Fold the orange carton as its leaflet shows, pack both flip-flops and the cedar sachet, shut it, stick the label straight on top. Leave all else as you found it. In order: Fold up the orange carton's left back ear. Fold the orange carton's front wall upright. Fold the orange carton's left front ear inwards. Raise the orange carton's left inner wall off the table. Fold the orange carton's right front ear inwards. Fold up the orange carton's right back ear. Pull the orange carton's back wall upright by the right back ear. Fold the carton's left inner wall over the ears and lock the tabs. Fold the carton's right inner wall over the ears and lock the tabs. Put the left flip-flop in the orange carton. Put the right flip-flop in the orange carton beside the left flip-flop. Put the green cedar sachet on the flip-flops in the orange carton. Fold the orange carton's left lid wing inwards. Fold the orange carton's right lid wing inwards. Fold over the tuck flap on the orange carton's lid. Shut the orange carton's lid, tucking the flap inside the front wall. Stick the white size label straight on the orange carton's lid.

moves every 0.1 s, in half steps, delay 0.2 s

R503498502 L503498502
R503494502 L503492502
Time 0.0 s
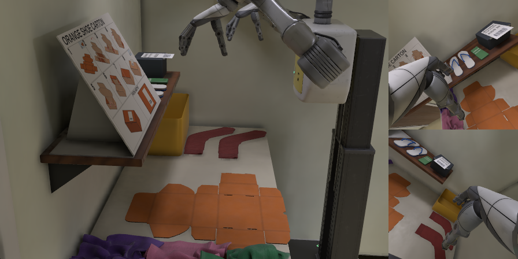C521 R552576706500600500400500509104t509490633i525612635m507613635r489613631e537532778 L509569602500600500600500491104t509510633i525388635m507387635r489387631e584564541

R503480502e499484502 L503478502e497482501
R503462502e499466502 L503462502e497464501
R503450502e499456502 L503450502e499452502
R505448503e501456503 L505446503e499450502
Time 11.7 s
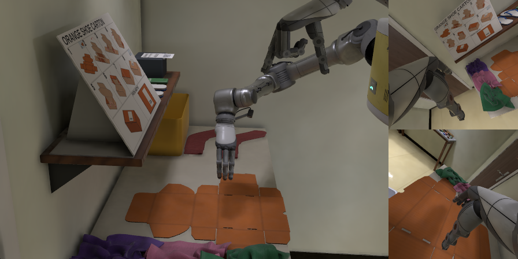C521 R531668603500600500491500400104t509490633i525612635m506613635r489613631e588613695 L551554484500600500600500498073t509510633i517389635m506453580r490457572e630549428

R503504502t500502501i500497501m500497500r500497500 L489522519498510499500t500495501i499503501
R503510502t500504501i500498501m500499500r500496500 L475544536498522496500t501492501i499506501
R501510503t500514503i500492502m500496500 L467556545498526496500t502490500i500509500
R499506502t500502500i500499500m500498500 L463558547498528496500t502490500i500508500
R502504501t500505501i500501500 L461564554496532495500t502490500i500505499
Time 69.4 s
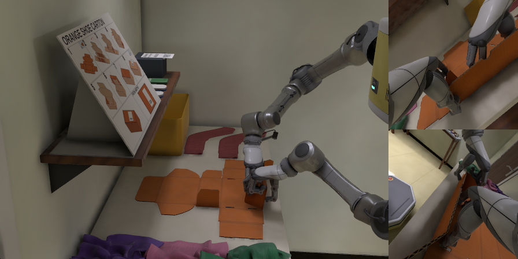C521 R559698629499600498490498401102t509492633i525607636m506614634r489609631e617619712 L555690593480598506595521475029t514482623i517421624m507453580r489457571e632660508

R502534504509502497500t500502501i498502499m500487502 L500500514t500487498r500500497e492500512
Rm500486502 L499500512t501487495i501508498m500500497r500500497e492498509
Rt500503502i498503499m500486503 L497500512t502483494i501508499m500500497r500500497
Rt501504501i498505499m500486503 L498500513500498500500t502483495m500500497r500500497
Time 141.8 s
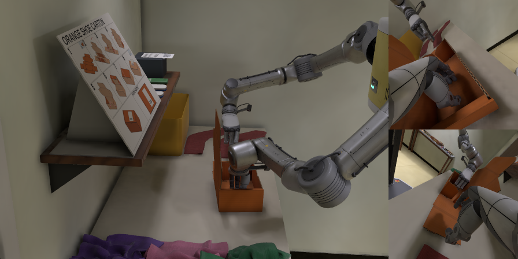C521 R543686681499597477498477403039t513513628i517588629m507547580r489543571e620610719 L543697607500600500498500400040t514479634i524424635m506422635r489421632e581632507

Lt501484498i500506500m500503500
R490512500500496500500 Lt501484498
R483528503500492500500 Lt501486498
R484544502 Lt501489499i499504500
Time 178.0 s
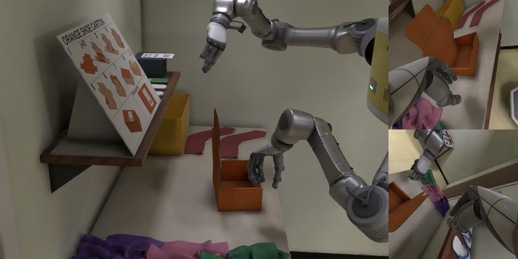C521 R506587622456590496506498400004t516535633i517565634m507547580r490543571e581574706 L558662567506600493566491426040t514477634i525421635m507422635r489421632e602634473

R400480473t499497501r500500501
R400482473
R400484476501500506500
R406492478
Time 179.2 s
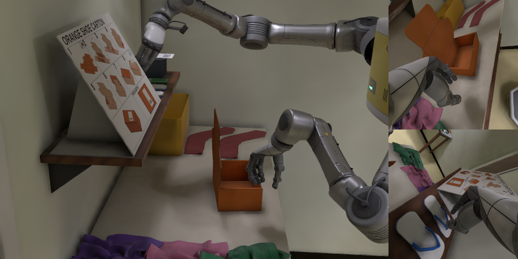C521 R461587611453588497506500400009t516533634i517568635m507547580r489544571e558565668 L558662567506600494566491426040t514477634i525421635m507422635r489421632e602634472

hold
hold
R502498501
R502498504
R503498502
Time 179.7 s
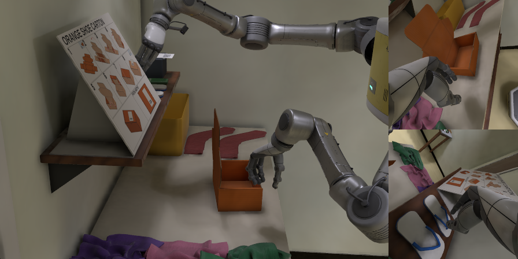C521 R461587612453588498506500400009t516533634i517568635m507547580r489544571e558565668 L558662567506600494566491426040t514477634i525421635m507422635r489421632e602634472

hold
hold
R496516499
R487532498500502500500
R479544498
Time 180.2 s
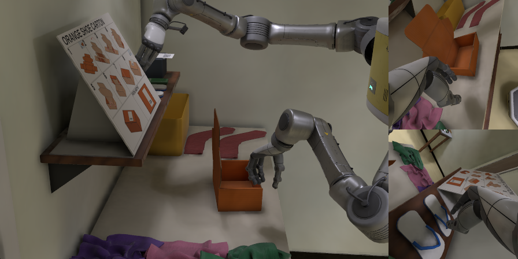C521 R461587612453588497506500400009t516533634i517568635m507547580r489544571e558565668 L558662567506600494566491426040t514477634i525421635m507422635r489421632e602634472

R479544495500502500500
R485538497501502503500
R489528498501502503500
R494518501
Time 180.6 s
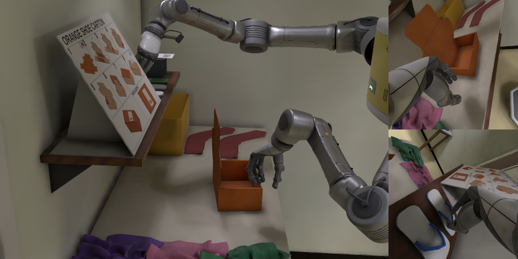C521 R456595612454589498505500400009t516533634i517568635m507547580r489544571e557568663 L558662567506600494566491426040t514477634i525421635m507422635r489421632e602634472

R497510501
R500506500
hold
Ri499501500
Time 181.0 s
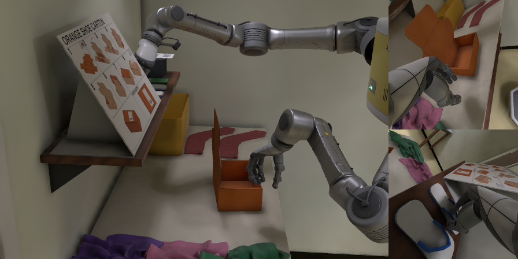C521 R454600611453588498504500400009t516533634i517568635m507547580r489544571e556570661 L558662567506600494566491426040t514477634i525421635m507422635r489421632e602634472

hold
Rt500502500i499500500
Rt501505500i500497501
hold
Rt501504500i501496500
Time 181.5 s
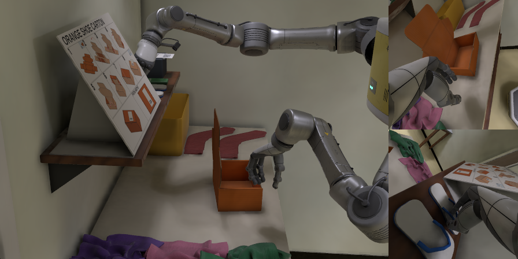C521 R454600611452588498504500400008t516533634i516568635m507547580r489544571e556570660 L558662567506600494566491426040t514477634i525421635m507422635r489421632e602634472

Rt501504500i501494500
Rt501504500i501493499
Rt501504500
Rt500499500i501492499
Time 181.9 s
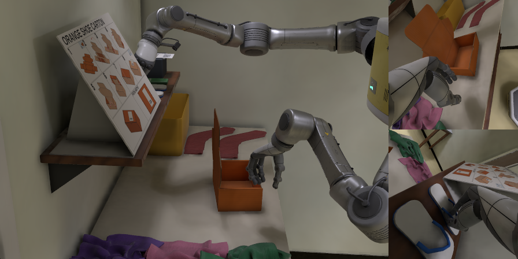C521 R454600611452588498504500400002t517538634i517566636m507547580r489544571e556570660 L558662567506600494566491426040t514477634i525421635m507422635r489421632e602634472

hold
Ri501492499
Rt501508498i502490497
Rt502520493i504479491m500500497r500500497
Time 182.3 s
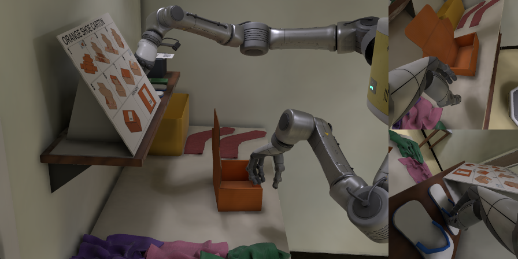C521 R454600611452588498504500400000t517539634i517562637m507547580r489544571e556570660 L558662567506600494566491426040t514477634i525421635m507422635r489421632e602634472

Rt503530487i506470484
Rt504531486i506470484m500500496r500500497
Rt504530486m500500497r500500497
Rt503530487m500500497r500500497
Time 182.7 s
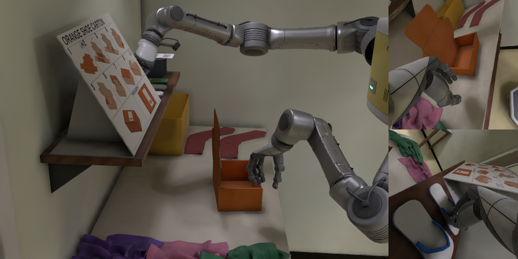C521 R453600611452588498504500400000t517542634i518558636m507547578r489544569e556570660 L558662567506600494566491426040t514477634i525421635m507422635r489421632e602634472

Rt503529487m500500497r500500497
Rt503529487m500500497r500501497
Rt503529487m500500497r500501497
R503502502t503529487m500500497r500501497
R503498502t503529486m500500497r500501497
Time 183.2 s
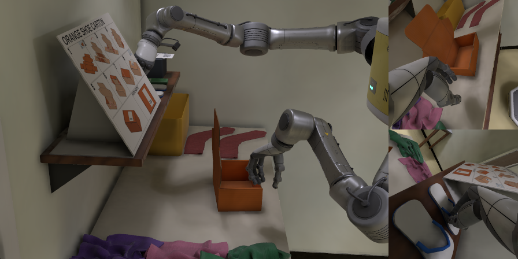C521 R454600611452588498504500400000t517542634i518558635m507547573r489544565e556570660 L558662567506600494566491426040t514477634i525421635m507422635r489421632e602634472

R505494503t503529486m500500497
R508482503t503529486m500501497r500501499
R509470501t502522491i504478490r500501499
R513460499t501514495i503486494m500501498e500474500
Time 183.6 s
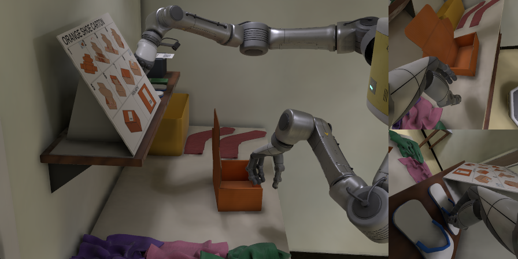C521 R453600611453588498504500400000t517542634i518558635m507548570r489545561e556569660 L558662567506600494566491426040t514477634i525421635m507422635r489421632e602634472

R516454501t501513496i502486495r500501499
R515454503t501513496
R512460501t501513495m500500501
R508476498t501513495m500500501
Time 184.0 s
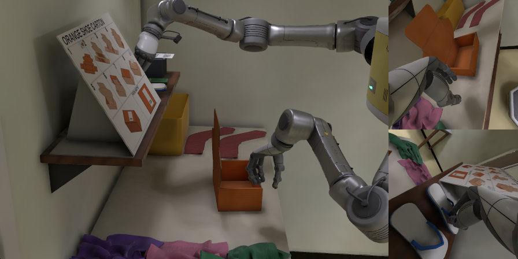C521 R455593611452588499504500400000t517542634i519559636m507549567r489546560e556566663 L558662567506600494566491426040t514477634i525421635m507422635r489421632e602634472

Rt501513495
R504496501t501513495
Rt501513495
Rt501514495
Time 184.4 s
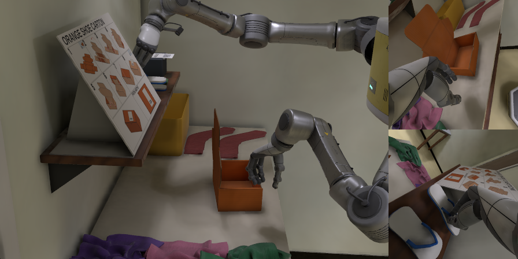C521 R456588611453588498504500400000t517542634i517559636m507549568r489547560e556563663 L558662567506600494566491426040t514477634i525421635m507422635r489421632e602634472

Rt501514495
R506498502t501514495
Rt501514495
R506498502t501514495
Rt501514495
Rt501514495
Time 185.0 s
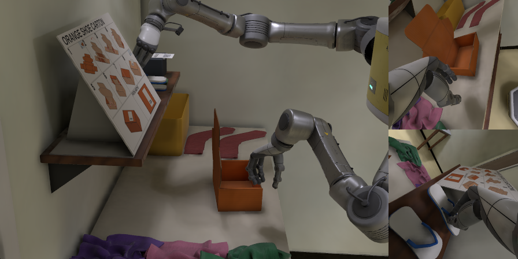C521 R456587611453588498504500400000t517542634i517559636m507549568r489547560e557563664 L558662567506600494566491426040t514477634i525421635m507422635r489421632e602634472

Rt501514495
R522498500498502499500t501514495
R553496500496508499500t501514495
R583494503492512502500t501515495i503484494
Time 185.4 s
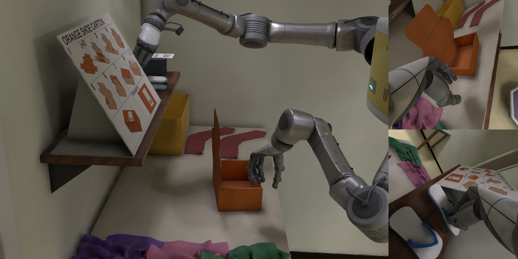C521 R457587611453588498504500400000t517542634i517559636m507549568r489547560e557563664 L558662567506600494566491426040t514477634i525421635m507422635r489421632e602634472

R604494503489514502500t502518493i504481492
R615494501487514501500t502521492i504478490
R618496500487516498500t502524490i502475488e551534585
R618496497487516498500t503527488i499474486
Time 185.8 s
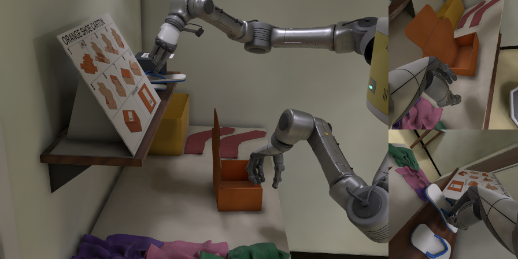C521 R474587611452587498495495400000t517542634i524558636m507549568r489547560e563572681 L558662567506600494566491426040t514477634i525421635m507422635r489421632e602634472

R616496496487516498500t504530486i503471484
R613500497487514494500t504530486
R609506496488514489500t504530486i506471485
R602518496489514481500t504530486
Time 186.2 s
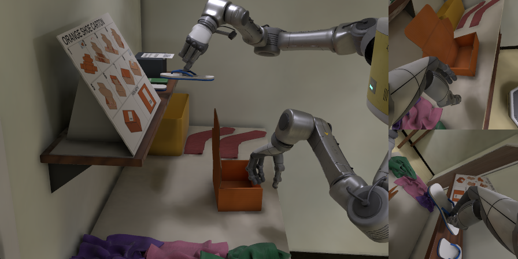C521 R497586611451587496483486402000t517542634i518558635m507549568r489547560e575578698 L558662567506600494566491426040t514477634i525421635m507422635r489421632e602634472

R594528493489514473500t504530486
R587534493490514469500t504530486
R583540491490514464500t504530486
R582540493490512462500t504530486
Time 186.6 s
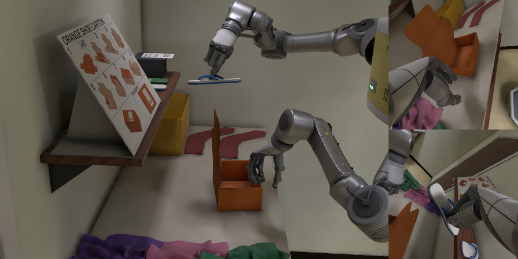C521 R520592610466594493469482407000t517542634i518558635m507549568r489547560e584584706 L558662567506600494566491426040t514477634i525421635m507422635r489421632e602634472

R579542493489514463500t504530486
R570548499491516467500t504530486
R555554504493520471500t504530486
R538562511497526476500t504530486
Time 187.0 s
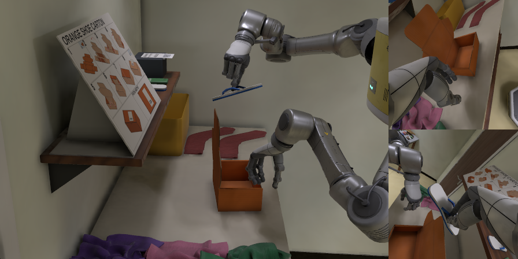C521 R535600608486598488457483411000t517542634i518558635m507549568r489547560e588587709 L558662567506600494566491426040t514477634i525421635m507422635r489421632e602634472

R519570518501532481500t504530486
R509576523505536486500t504527488i505474487
R504578522505536489500t504529487i506473486
R503578521506536492500t504530486i506472485
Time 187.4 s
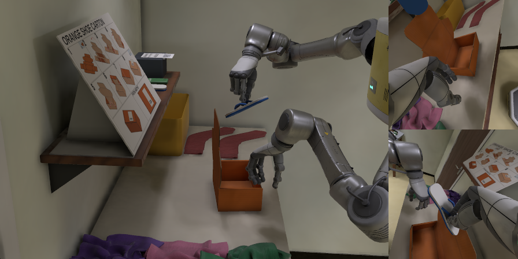C521 R542616612500599488435491425000t517542634i518558635m507549568r489547560e596597712 L558662567506600494566491426040t514477634i525421635m507422635r489421632e602634472

R502576518508536496500t504530486
R502576516511536502500t504530486i506471485
R500576510514536507500t504530486
R500576507518536510500t504530486
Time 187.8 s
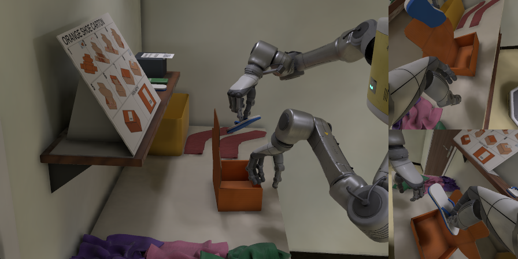C521 R543631616502600492419497441000t517542634i518558635m507549568r489547560e600605711 L558662567506600494566491426040t514477634i525421635m507422635r489421632e602634472

R500574507518534512500t504530486
R499574504518534512500t504530486
R499574504518534512500t504530486
R499568504518530512500t504530486
